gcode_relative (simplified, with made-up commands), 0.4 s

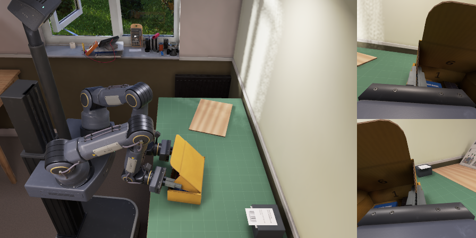R 519 -139 102, 99 -12 -9, -13 -99 -7, 2. L 530 59 103, 100 2 -9, 3 -100 7, 2. Base. Camera 559 -904 1078, -5 78 -62, 100 8 2

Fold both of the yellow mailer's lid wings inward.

T1 G91 G1 X0.0 Y0.0 Z0.0 A0.0 B0.0 C0.0 S0.0
T2 G91 G1 X0.3 Y0.2 Z-0.2 A0.0 B-0.4 C0.0 S22.1
